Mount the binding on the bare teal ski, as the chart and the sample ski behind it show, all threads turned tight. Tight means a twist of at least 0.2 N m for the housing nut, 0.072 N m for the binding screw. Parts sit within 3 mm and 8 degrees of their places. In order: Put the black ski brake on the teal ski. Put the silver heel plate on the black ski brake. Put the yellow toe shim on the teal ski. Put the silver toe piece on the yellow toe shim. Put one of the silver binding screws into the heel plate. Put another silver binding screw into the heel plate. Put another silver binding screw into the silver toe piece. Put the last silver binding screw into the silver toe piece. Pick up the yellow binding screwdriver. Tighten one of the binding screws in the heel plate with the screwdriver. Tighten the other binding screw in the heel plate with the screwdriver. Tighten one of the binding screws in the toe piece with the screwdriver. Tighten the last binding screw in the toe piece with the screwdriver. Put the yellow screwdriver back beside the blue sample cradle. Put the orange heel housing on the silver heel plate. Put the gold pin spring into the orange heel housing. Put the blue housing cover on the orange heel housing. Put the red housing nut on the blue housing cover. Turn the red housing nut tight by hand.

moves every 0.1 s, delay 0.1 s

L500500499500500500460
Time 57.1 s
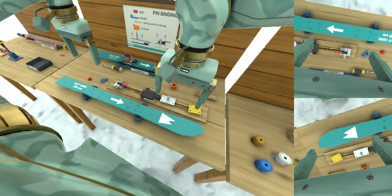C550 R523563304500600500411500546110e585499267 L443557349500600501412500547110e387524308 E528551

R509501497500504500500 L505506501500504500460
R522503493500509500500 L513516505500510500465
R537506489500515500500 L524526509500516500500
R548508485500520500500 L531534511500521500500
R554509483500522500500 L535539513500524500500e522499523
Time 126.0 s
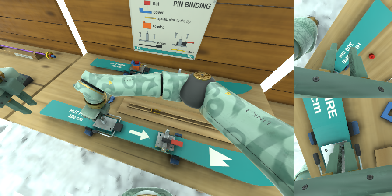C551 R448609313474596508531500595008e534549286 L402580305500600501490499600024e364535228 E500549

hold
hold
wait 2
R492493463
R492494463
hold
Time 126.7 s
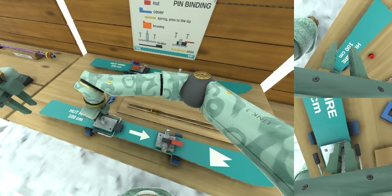C551 R448609312474596508530500595008e534549286 L402580305500600501490499600024e364535227 E500549

R492494464
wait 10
R492495464
R492497464
hold
R492493465
hold
hold
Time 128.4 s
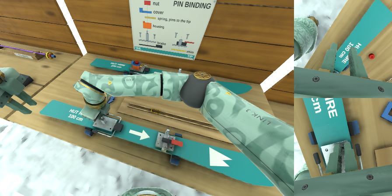C551 R448608312474596508531500595008e534548286 L402580305500600501490499600024e364535227 E500549

hold
hold
hold
R492493464
R492493464498497502500
R492494464
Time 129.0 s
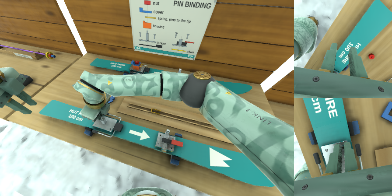C551 R448608312474596508531500595008e534549286 L402580305500600501490499600024e364535227 E500549

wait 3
R493494464
hold
R493494465
R492494465
hold
hold
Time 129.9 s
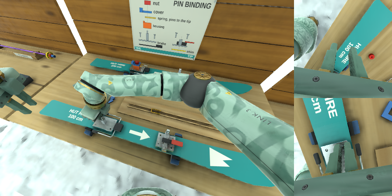C551 R448609312474596508532500595008e534549286 L402580305500600501490499600024e364535227 E500549

hold
R492494464499496502500
hold
R492496464
R492497465
hold
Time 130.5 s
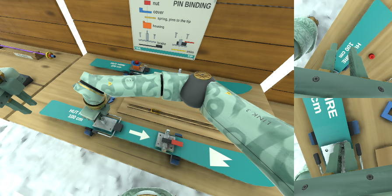C551 R448609312473596509532500595008e534549286 L402580305500600501490499600024e364536228 E500549

R492493465
hold
hold
hold
hold
hold
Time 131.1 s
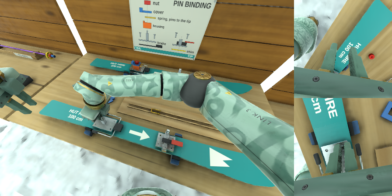C551 R448609312474596509532500595008e534549286 L402580305500600501490499600024e364535227 E500549

hold
hold
hold
hold
hold
R493494465
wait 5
R492494465498496501500
hold
hold
hold
R492496465
R492497465
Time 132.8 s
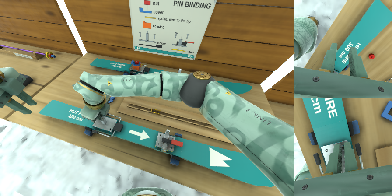C551 R448609312474596509532500595008e534548286 L402580305500600501490499600024e364535228 E500549

hold
R492493465
hold
R492493465
hold
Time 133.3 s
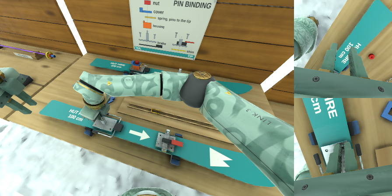C551 R448608312474596509532500595008e534548286 L402580305500600501490499600024e364535227 E500549

hold
hold
R493483465
R494474466
R494480466
R493491465498496503500
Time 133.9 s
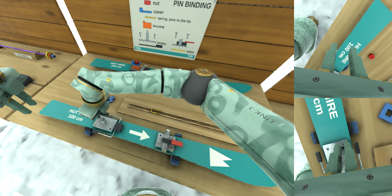C551 R448603312474596509532500595008e535545287 L402580305500600501490499600024e364535227 E500549

R493496466
hold
hold
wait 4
R493495465
hold
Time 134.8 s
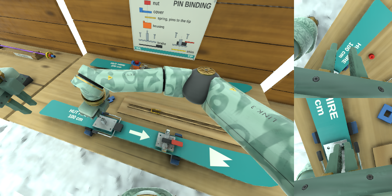C551 R448603312472596509532500595008e535546287 L402580305500600501490499600024e364535227 E500549

hold
hold
R493495466499495501500
R493497465499494500500
R493498465498494500500
R493498466
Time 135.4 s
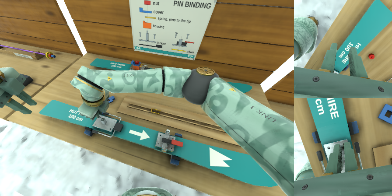C551 R448604312474596509530500595008e535546287 L402580305500600501490499600024e364535227 E500549

R493498466
R493498466
R493498465
R493498465
R493494465
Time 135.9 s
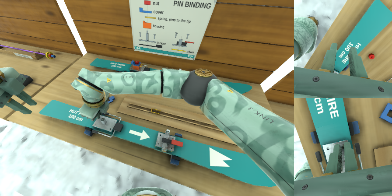C551 R448606312474596508530500595008e534547286 L402580305500600501490499600024e364535228 E500549

hold
hold
hold
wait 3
R493494465498495502500
hold
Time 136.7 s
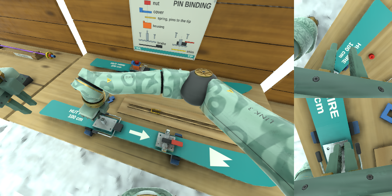C551 R448606312474596508530500595008e535547286 L402580305500600501490499600024e364535227 E500549

R494494466498495501500
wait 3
R492495464
hold
R492495464
hold
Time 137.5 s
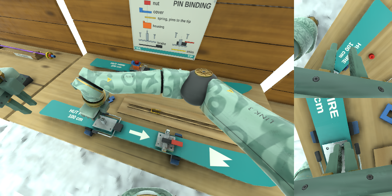C551 R448606312474596508529500596008e534547286 L402580305500600501490499600024e364535227 E500549

R493495464
R494494464
hold
R493494465
R493496465
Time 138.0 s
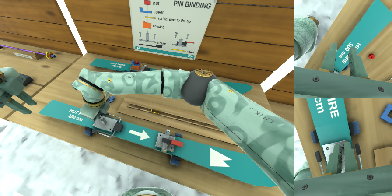C551 R448606312474596508529500596008e534547286 L402580305500600501490499600024e364535227 E500549

R493498464
R493499464
R493499464
R493499464498496502500
R493498464
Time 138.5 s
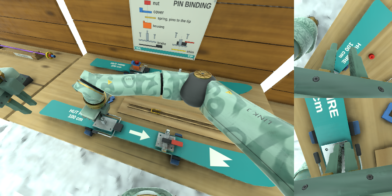C551 R448609312474596508529500596008e535548286 L402580305500600501490499600024e364535227 E500549

R492493465
hold
hold
R493493464
hold
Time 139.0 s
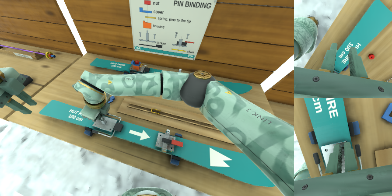C551 R448609312473596508529500596008e534548286 L402580305500600501490499600024e364535227 E500549

hold
hold
R493494464
hold
R493494464
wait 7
R492495464
hold
hold
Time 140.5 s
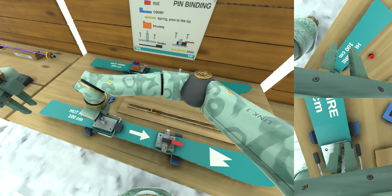C551 R448609312473596508529500596008e534548286 L402580305500600501490499600024e364535228 E500549

hold
R493496464
R493498464
hold
R492493464
hold
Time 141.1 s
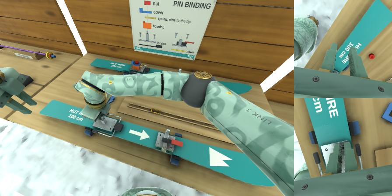C551 R448609312473596508529500596008e535548286 L402580305500600501490499600024e364535228 E500549

hold
R493493464
hold
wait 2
R493494464498497501500
hold
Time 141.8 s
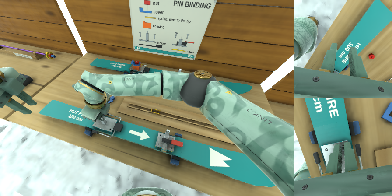C551 R448608312473596508529500596008e534548286 L402580305500600501490499600024e364535227 E500549

R492494464498497502500
hold
R493494464
hold
R493494465498496501500
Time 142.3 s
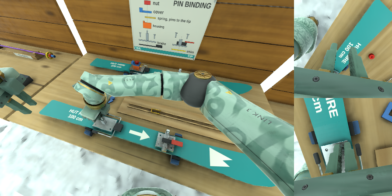C551 R448609312473596508530500595008e535548286 L402580305500600501490499600024e364535227 E500549

hold
hold
R492494465
hold
R492495464
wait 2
R493497464
R493499464
R492493465
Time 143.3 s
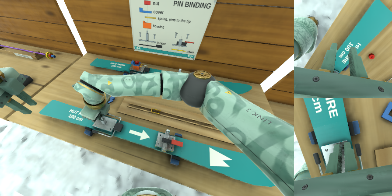C551 R448609312473596509530500595008e534548286 L402580305500600501490499600024e364535228 E500549

hold
R492494464
hold
hold
hold
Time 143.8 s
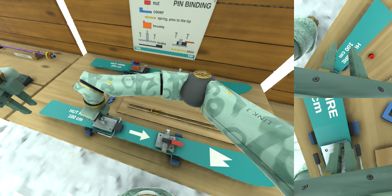C551 R448609312474596509530500595008e534548286 L402580305500600501490499600024e364535227 E500549

hold
hold
R493494464
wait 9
R492494464
hold
R493495464
R493496464
R493497464
R493497463
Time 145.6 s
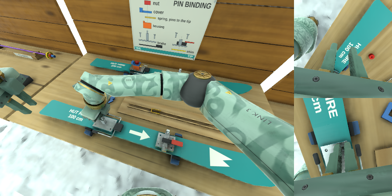C551 R448609312474596509530500595008e534548286 L402580305500600501490499600024e364535227 E500549

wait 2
R493493465498496502500
hold
R492493465
hold
R492493465498496501510
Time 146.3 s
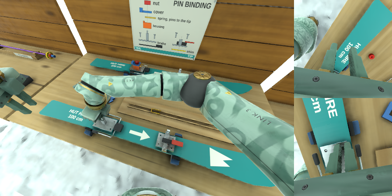C551 R448609312474596509530500595008e534548286 L402580305500600501490499600024e364535227 E500549

R493493465498496502508
hold
hold
R492494465
hold
hold
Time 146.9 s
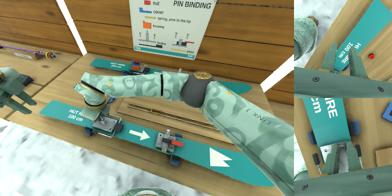C551 R448609312473596509530500595016e535549286 L402580305500600501490499600024e364535227 E500549

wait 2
R495480465498497501500
R500467466
R515462469498496500500
R531465471498496499504
R545480473497496498500
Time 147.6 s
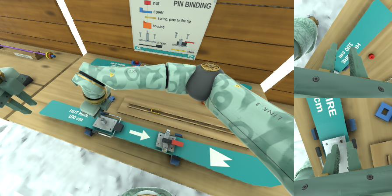C551 R457596313474596509531499595020e543540290 L402580305500600501490499600024e364535227 E500549

R555497474497495497500e545511507
R559505473497495497500e548516504
R558506473497495497500e547513500
R558506473498494497500e546512496
R557506472498494497500
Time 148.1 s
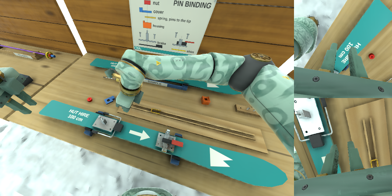C551 R487597317479597507531500595020e574540291 L402579305500600501490499600024e364535227 E500549

R556506472497493497500
R556506472497492497500
R555506473498492497500
R553505473498492497500
R551505472498490498500
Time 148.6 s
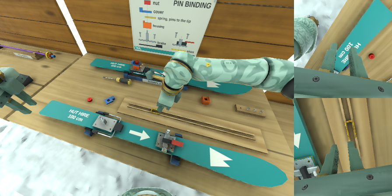C551 R522601320484598506531500595020e603539280 L402580305500600501490499600024e364535227 E500549

R550506473498489498500
R548506474498489498500
R545506475498489498500
R543505475498488498500
R541505477498488498500
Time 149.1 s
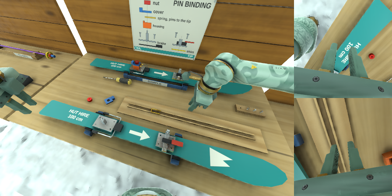C551 R561606323489599504530500595020e624538262 L402580305500600501490499600024e364535227 E500549

R538505479498488498500
R536505481498488499500
R536506482498489499500
R537506483498489499500
R538506484498489499500
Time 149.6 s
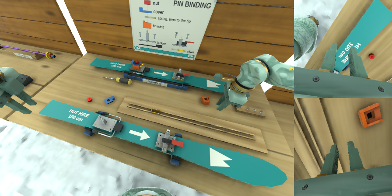C551 R596609327494600502530500595020e633538248 L402579305500600501490499600024e364535227 E500549

R538507485498490499500
R535507485498490500500
R529506484498490501500
R517505483498490501500
R502504482
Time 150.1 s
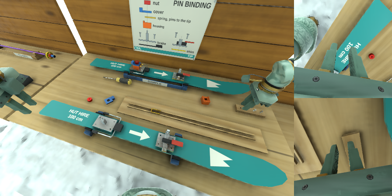C551 R625613329498600500530501595020e634538244 L402579305500600501490499600024e364535227 E500549

R487502481
hold
hold
hold
R472501478498489503500
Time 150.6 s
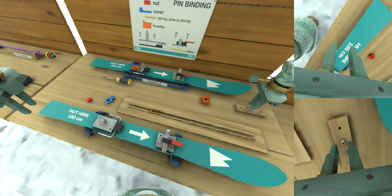C551 R631613330499600500531500595020e634538245 L402580305500600501490499600024e364535227 E500549

hold
R471505477
R470511477
R470514477
R471512478
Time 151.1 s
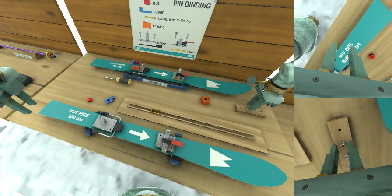C551 R630617330500600500531500595020e633539246 L402580305500600501490499600024e364535227 E500549

R471508478
hold
hold
R470500477498489504480
hold
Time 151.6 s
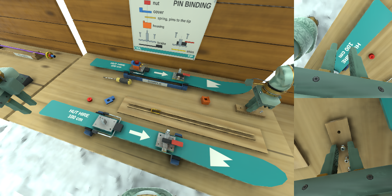C551 R630619331500600500531500595008e633540247 L402580305500600501490499600024e364535227 E500549

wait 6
R469500478
hold
hold
hold
R470489477
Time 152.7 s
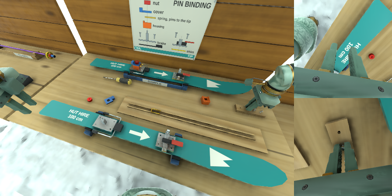C551 R630618331500600499531501595008e633540247 L402580305500600501490499600024e364535227 E500549

R466478476499489503500
R448481472
R430489469
R420494468498489503500
R415495467
